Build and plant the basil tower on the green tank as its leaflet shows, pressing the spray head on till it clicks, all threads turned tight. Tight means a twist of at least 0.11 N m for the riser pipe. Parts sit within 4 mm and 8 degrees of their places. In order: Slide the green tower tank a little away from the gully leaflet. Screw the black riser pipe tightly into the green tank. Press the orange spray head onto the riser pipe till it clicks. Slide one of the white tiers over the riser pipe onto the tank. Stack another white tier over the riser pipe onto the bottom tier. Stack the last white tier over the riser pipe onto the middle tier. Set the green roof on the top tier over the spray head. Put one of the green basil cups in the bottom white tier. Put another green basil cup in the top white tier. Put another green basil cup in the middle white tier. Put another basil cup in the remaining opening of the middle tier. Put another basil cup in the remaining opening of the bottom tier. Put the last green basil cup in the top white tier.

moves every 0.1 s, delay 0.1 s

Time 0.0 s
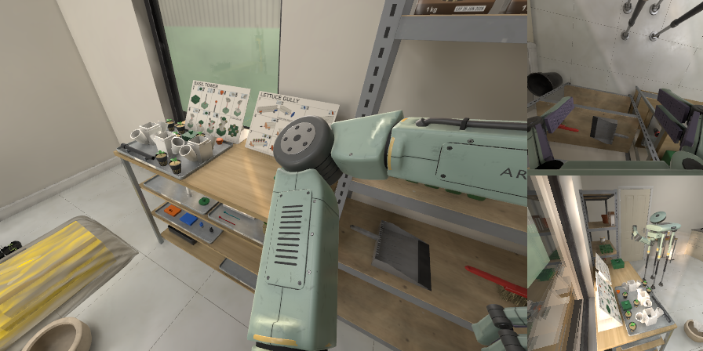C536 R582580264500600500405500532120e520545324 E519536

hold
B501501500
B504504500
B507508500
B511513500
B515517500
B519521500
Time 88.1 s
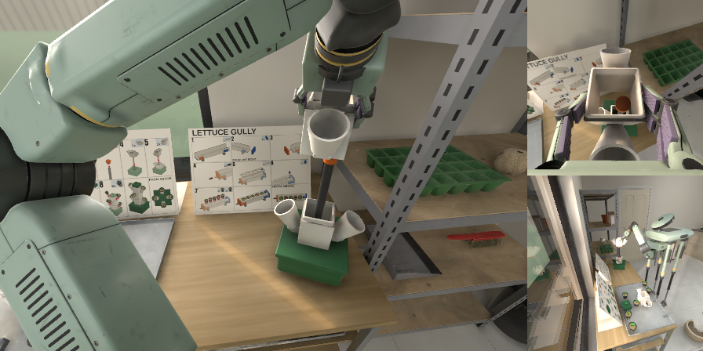C536 R531532339519571568596501473079e439532292 E482536

R507496500
hold
hold
hold
R500512501
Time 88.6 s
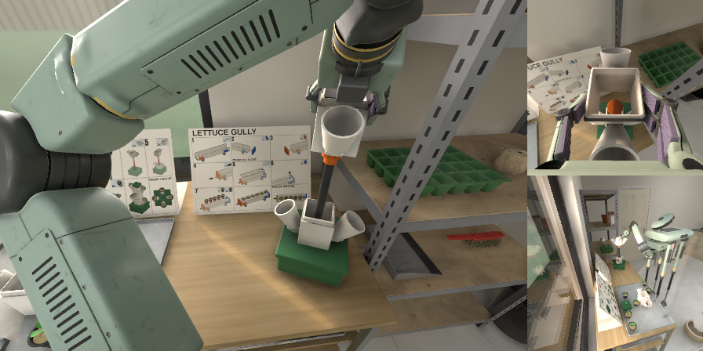C536 R534531340520571568596500471079e442531295 E482536

R500526502
R500540502500499500500
R500549500e491526513
R500554499e493536521
R500555500e493534517
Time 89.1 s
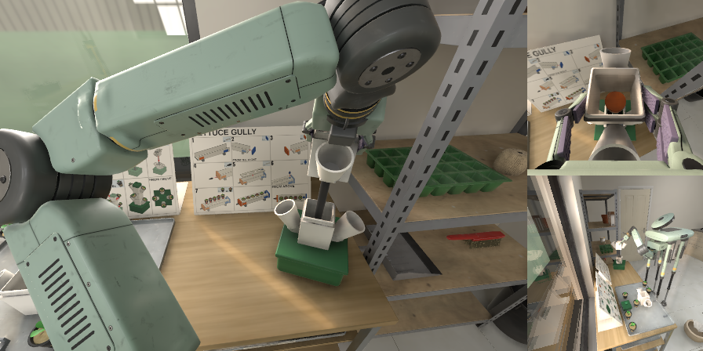C536 R534549340519571568596500472079e439537297 E482536

R500553500e491526508
R500549499e491521504
R500539499
R500528500
R500519499
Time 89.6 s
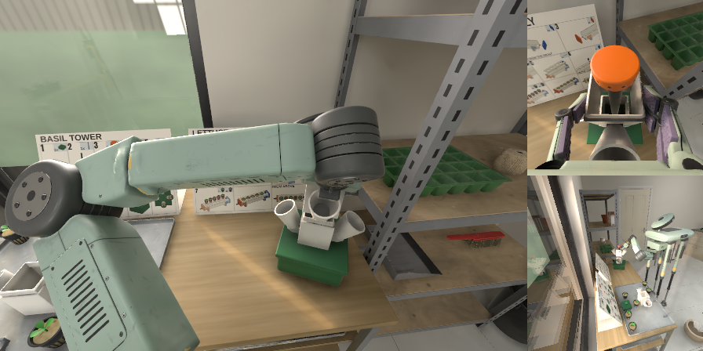C536 R534573340519571568596500472079e435551302 E482536

R500512499
R499509500
R499509500
R500505500
hold
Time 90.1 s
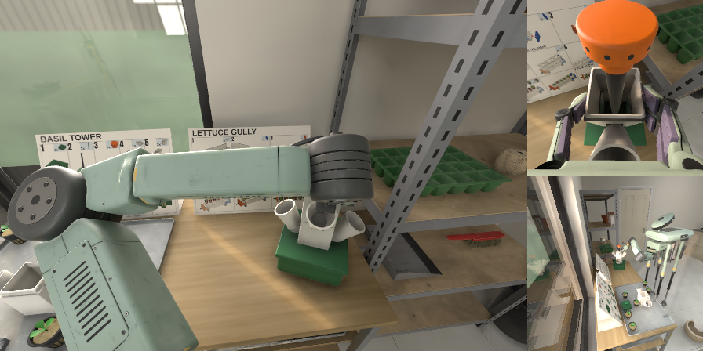C536 R534580340519571568596500472079e434554302 E482536

hold
R500500500
R500501500500500500513
hold
hold
hold
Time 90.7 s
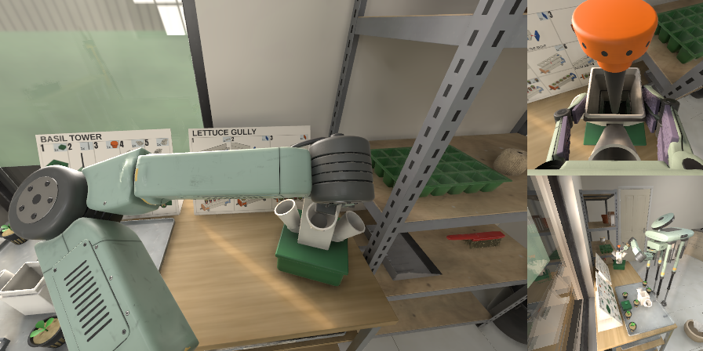C536 R534580340519571568596500472084e434554302 E482536

hold
hold
R499498498
R496488489
R490478479
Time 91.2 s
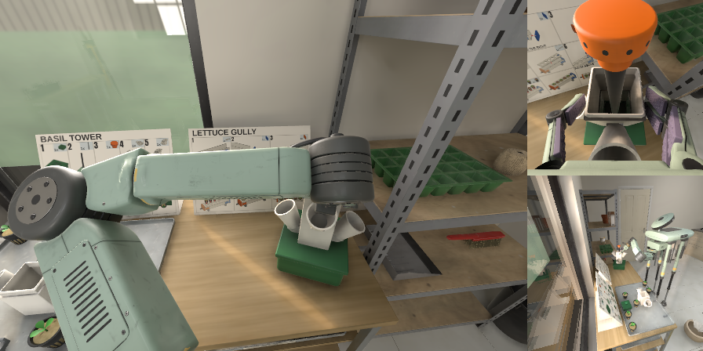C536 R534580339519571568596500472093e434554302 E482536

R478473473500496500500
R465474474500492500500
R453480480501487501500e478498471
R447488486501484501500e474496459
R444493489501481501500e472492448
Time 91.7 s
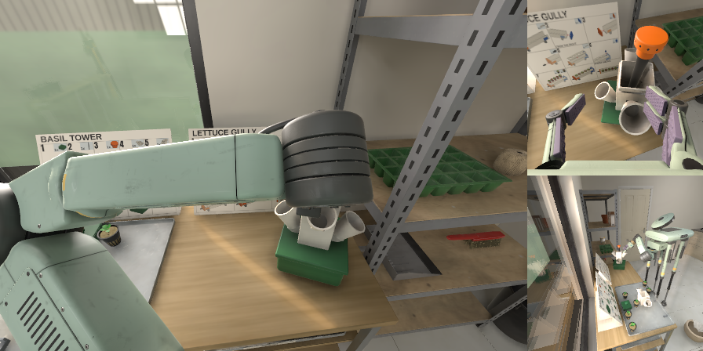C536 R518568328510570571599501484093e427551292 E482536

R442493490501480501500e475493445
R443495491500479502500e480491442
R441496492500477502500e484490440
R442498493501476501500e490488436
R443499494502476501500e493492444
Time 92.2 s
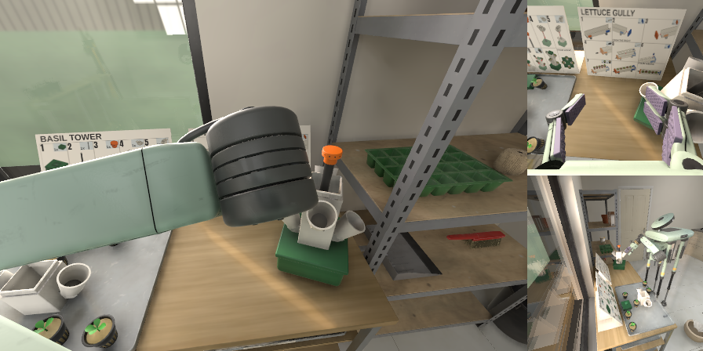C536 R489565323483569570598503521093e415547264 E482536

R442501496501476502500
R442502496501475502500
R442504497501474501500e506489456
R443505497502474501500e510485459
R442507497502474502500e507491471
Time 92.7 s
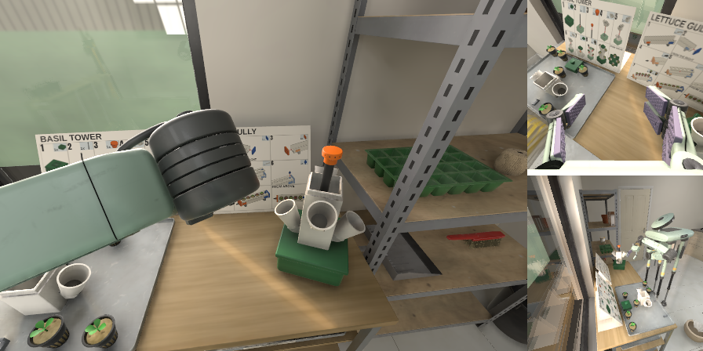C536 R459566321453567558579503561093e413545239 E482536

R443509497502475502500e501501488
R443513498501475502500e500502493
R446516497501475501500e499503496
R447520496502476502500e497507500
R449523496502477502500e496508502
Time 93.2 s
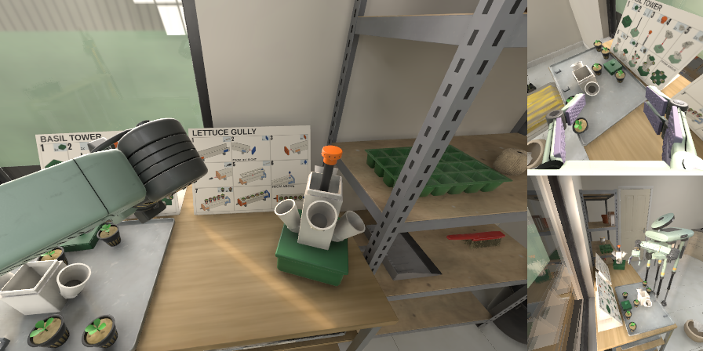C536 R430572319431565533545503589093e415544230 E482536

R450526496501478501500
R451530495501478501500
R454532495501480501500
R457535495501482502500
R457536495501483501500
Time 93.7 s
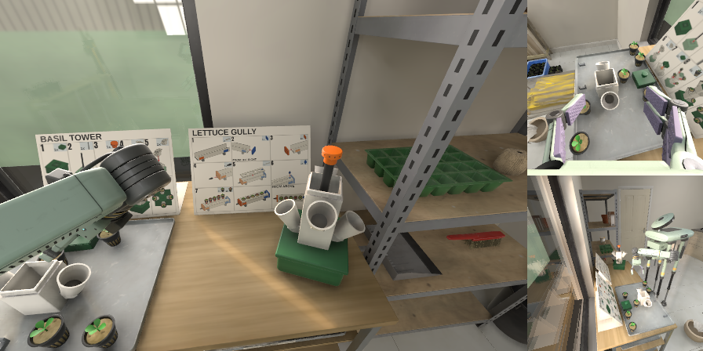C536 R405587316422563505508502600093e413547231 E482536

R458536496501486501500
R458538496501490501500
R462539497
R471534498
R480528499
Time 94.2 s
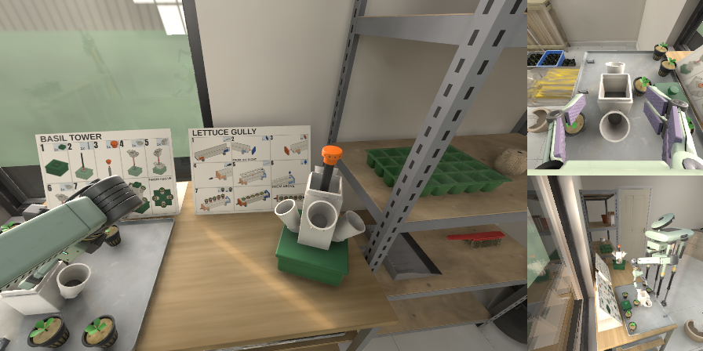C536 R384606313422562491490501599093e410556232 E482536

R490517500
R496507501
hold
hold
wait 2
R501500501
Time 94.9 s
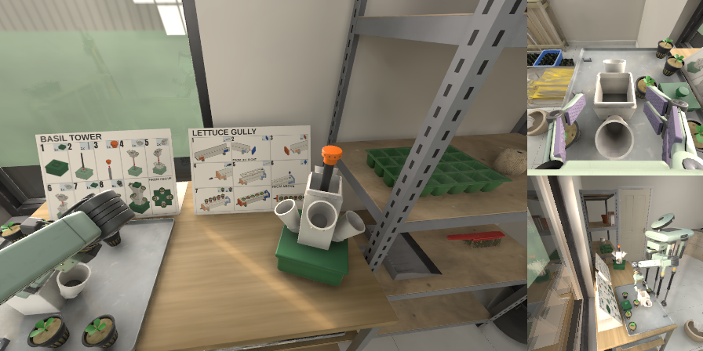C536 R380611313422562492490500600093e409560230 E482536

hold
hold
hold
R496510499500499500500
R491520498
R487527498
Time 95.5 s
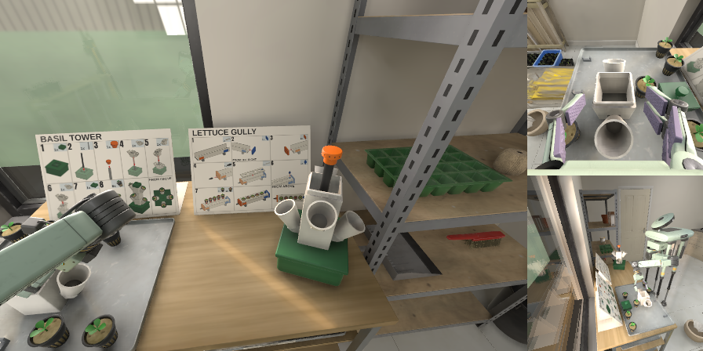C536 R379612313422562492490500600093e408560231 E482536

R486527498
R488522498
R491517499
R496508500
R499503500
